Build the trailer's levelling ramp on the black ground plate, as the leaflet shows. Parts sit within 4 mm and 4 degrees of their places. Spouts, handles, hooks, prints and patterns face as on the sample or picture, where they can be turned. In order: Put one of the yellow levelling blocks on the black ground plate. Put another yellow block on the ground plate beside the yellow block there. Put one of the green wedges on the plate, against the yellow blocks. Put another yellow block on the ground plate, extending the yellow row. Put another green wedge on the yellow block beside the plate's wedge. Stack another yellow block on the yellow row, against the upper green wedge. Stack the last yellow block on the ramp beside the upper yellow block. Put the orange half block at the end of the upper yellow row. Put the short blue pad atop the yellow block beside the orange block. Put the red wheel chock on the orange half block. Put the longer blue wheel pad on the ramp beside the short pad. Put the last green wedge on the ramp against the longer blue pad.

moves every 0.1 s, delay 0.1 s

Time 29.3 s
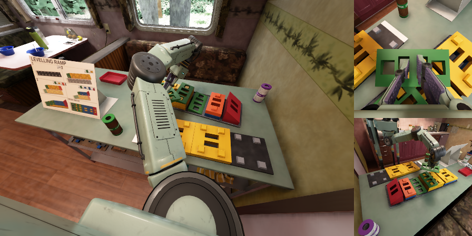C550 R485602391446579470451500587017e476545329 E514550

R497500484500481500500e500492497
R496500484500481500500e497493496
R496500483499480500500e496494496
R497501484499480500500e495495495
R497501484500480500500
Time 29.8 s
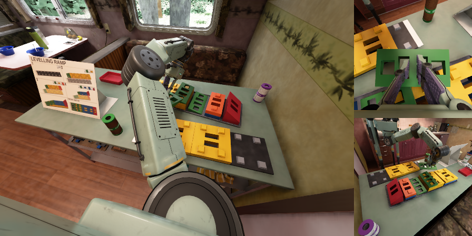C550 R483602382460579453423500564017e475541327 E514550

R496503484500481500500
R496503484500481500500
R496503484500480500500
R496503484499480500500
R496503484499480499500e477504490
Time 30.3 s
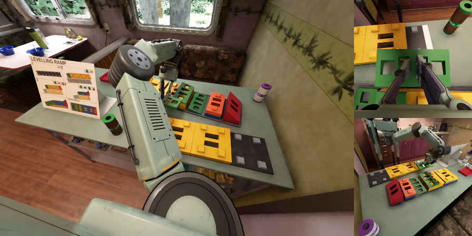C550 R481603373479579442406499533017e468540324 E514550

R496503485500480499500
R496503485500481500500e475503486
R496502485500481500500e474504485
R495503485500480500500e471507483
R495503485500480500500e471507481
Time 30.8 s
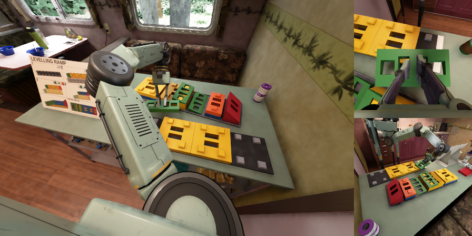C550 R479605365501579439400499497017e455541317 E514550

R495503485499480500500e474504480
R495503485499480499500e473506478
R494503485500480499500e470511476
R494503486500480500500e470513474
R494502486500481500500e474508472
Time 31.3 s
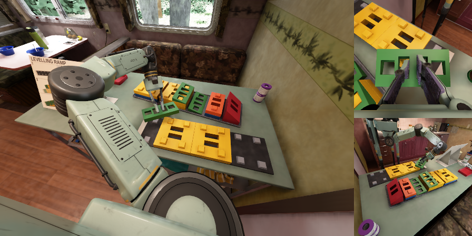C550 R476607357524579443408500461017e440544305 E514550

R494503486500481500500e476509472
R493503487500481499500e477509471
R492504487500481499500e479507469
R491505487499481500500e479512468
R491505488499481500500e481512467
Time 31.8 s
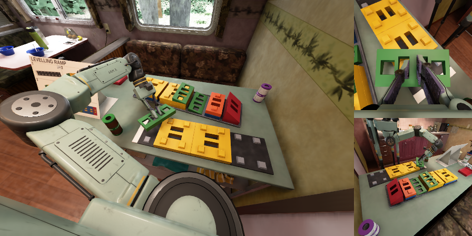C550 R473609350542579455427500431017e427549290 E514550

R490505488500480500500e482512465
R490506489500480500500e484513465
R489507490500481500500
R489510491500482499500
R489513493500484499500
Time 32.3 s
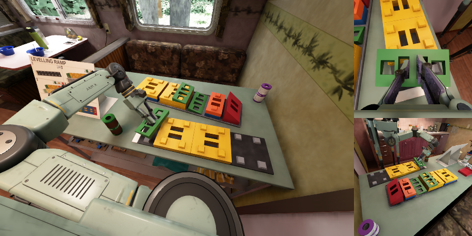C550 R467612344555579473457499410017e418555272 E514550

R491514495500488500500
R494511497500492500500
R497506499
R499502500500499500500
hold
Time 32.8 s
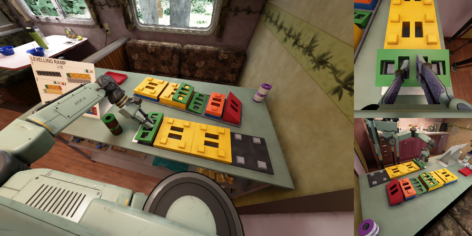C550 R464618341560578484475500403017e415558262 E514550

hold
R501508500
R502516500
R503518500
R502513500500499500500e499504500
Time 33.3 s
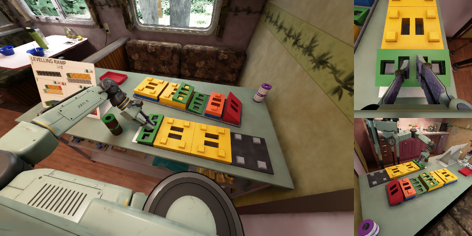C550 R464622341560578484475500403017e415560263 E514550

R501510500e500500501
R500507500e500501501
R500504500
hold
hold
R500500500
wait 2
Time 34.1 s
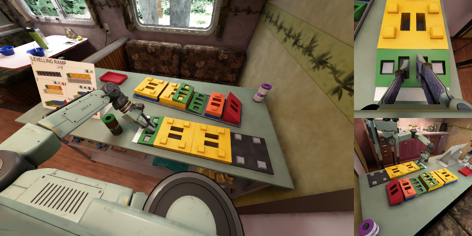C550 R465626342560578485476500403017e414561263 E514550

hold
R500500500500500500515
hold
hold
hold
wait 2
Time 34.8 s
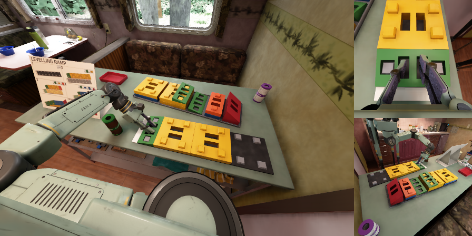C550 R465626342560578485476500403032e414561263 E514550

R500496500
R500488500
R501481501500502500500
R505480503500507501500
R509483506501513501500
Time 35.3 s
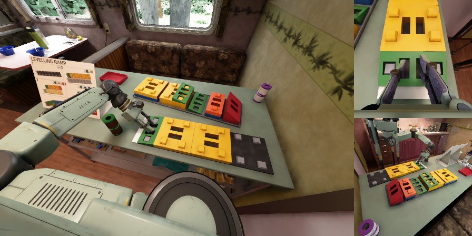C550 R465622342560578484475500403032e415559263 E514550

R512488510501517501500e508494530
R513492512500518501500
R512493513500519502500
R511494514501520502500
R509495515501519501500
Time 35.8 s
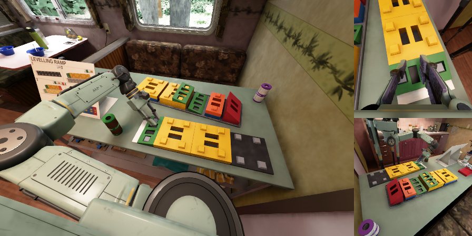C550 R471615347551580468448500415032e419557278 E514550

R508496516501519501500
R506496517501519501500e518498533
R505496518502520501500
R503497518502519502500
R502498518502519501500
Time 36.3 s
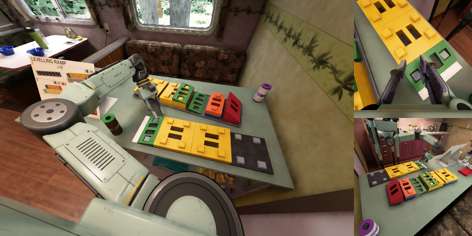C550 R474613355535582454421500439032e428557297 E514550

R501498518501519501500e522497527
R501497518501519501500e525489526
R500497518502519501500e525487523
R499497519503520501500e524491521
R498497519502520501500e526489520
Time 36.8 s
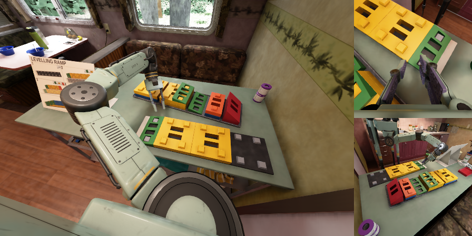C550 R475611365517583447405500470032e440555311 E514550

R497497519502519501500e524492518
R497496519502520500500e522497516
R496497519502520500500e520500514
R496497519502520501500e520498513
R495497518502519501500e519496511
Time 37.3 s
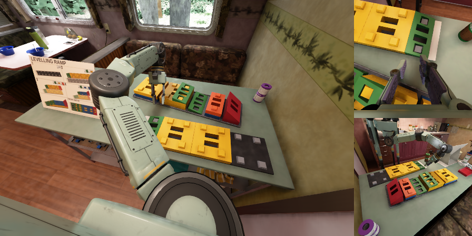C550 R473609375497585447400501506032e453552320 E514550

R495497519502519500500e518497510
R495498519502519499500e515498507
R495497519502520499500
R494497519502520500500
R494497518502519500500
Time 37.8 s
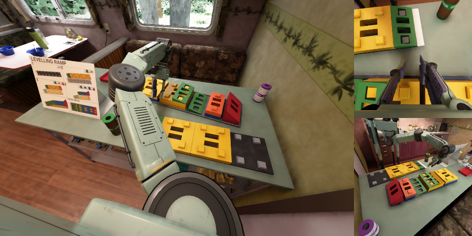C550 R471608385480587454409501541032e462551326 E514550

R494498518502519499500
R494497518502520499500
R494497519502520499500
R494498519502519499500
R493499518501519499500e506497502
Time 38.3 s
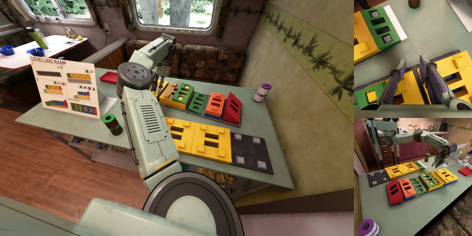C550 R468606394468588465426500568032e467551328 E514550

R493500518501519499500e505496501
R493499518502519499500
R493499518502520499500
R493500519501520499500
R493500519501519498500
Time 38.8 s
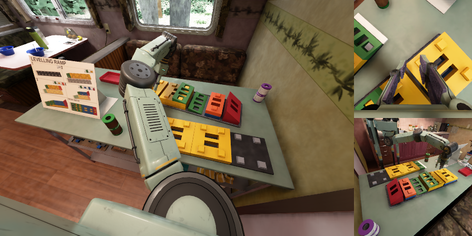C550 R464606405460590482458500591032e468550328 E514550

R493500518501519498500
R492500517501519499500
R492501518500520499500
R492502518500519498500
R493503518500519498500
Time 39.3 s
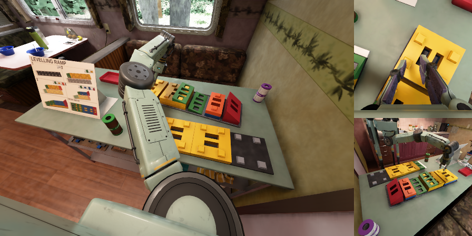C550 R460606415459591497492500600032e467552328 E514550

R492503518501519498500
R493504517501519498500
R493505516500518499500
R494507514500515499500
R496508510500511499500
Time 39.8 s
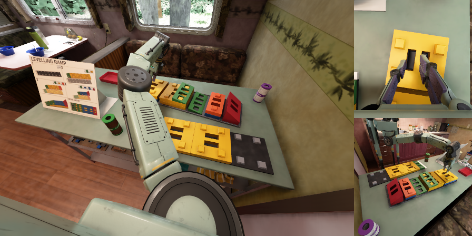C550 R457608423463592509524500597032e466555328 E514550

R497507506500507500500
R498504503500503500500
hold
hold
hold
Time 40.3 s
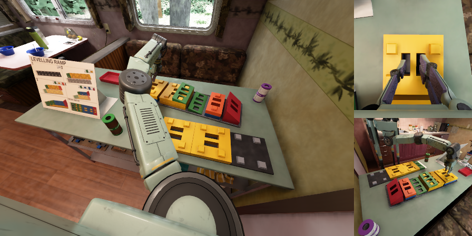C550 R455611427465593514538500593032e466557329 E514550

R500509500
R501518500
R500524500e497507500
R500521500
R500516500
R500509500
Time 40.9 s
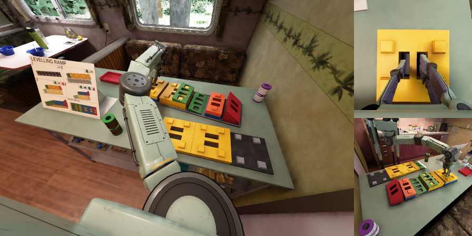C550 R455619427465593514537500593032e464560329 E514550

R500503500
R500500500
hold
R500500501500500500468
hold
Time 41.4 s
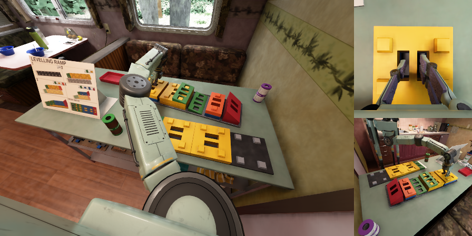C550 R455621427465593514537500593032e464561329 E514550

R500500500
hold
hold
hold
hold
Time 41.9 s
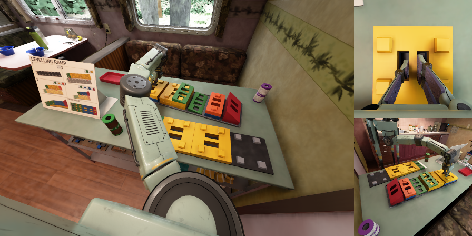C550 R455621427465593514537500593017e464561329 E514550

hold
hold
hold
Re501496499
Re504489499
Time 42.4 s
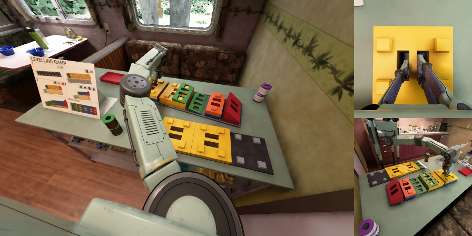C550 R455621427465593514537500593017e464561329 E514550

Re508484500
Re508485499
R501500500e510485500
Re511485500
Re511487500
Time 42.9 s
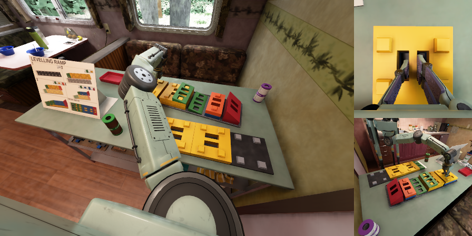C550 R455621427465593514537500593017e468554329 E514550

Re512488501
Re513488501
R500500500
hold
hold
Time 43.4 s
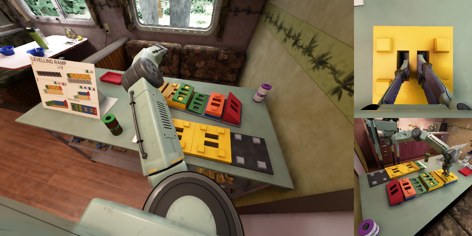C550 R455622427466593514537500593017e473549330 E514550

R500497500
R500488499
R501477497
R504468491
R510468484
R519471474
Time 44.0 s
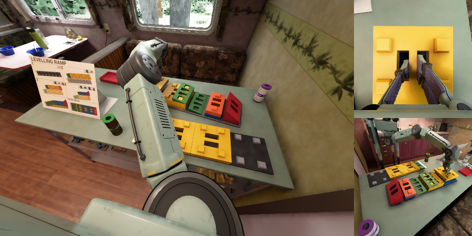C550 R456612425465593514538500593017e473544327 E514550

R525478465499499500500
R532483460
R536487459499498499500
R538492460500498499500
R539495461500498500500
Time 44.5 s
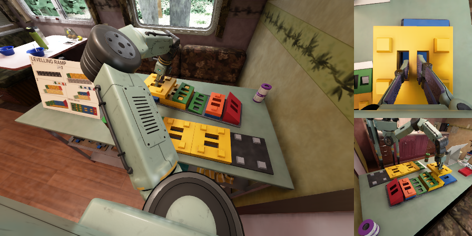C550 R472603406465593514536500593017e464528315 E514550

R540497462
R541498462499499500500
R541499463499498499500
R542499464
R543498464499498500500
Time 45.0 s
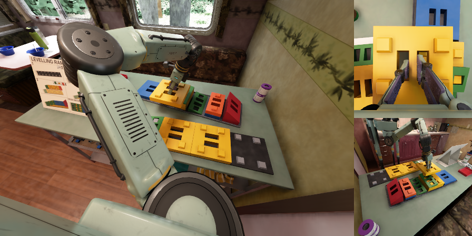C550 R493602385465593513533499594017e458526309 E514550

R543498464
R544498464
R544498464499499499500
R544498464499498499500
R544498465
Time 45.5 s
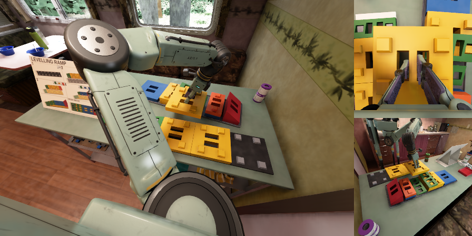C550 R515601366464593512531500595017e461526311 E514550

R544498465500499500500
R544498466500498500500
R544499466
R545500466
R544500466499499500500
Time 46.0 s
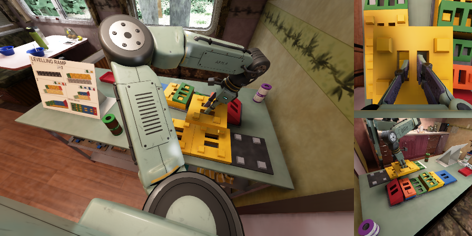C550 R538600348464593511529500596017e473525317 E514550

R544500466
R543504467500498499500
R541509469
R541513469
R543516468499499500500
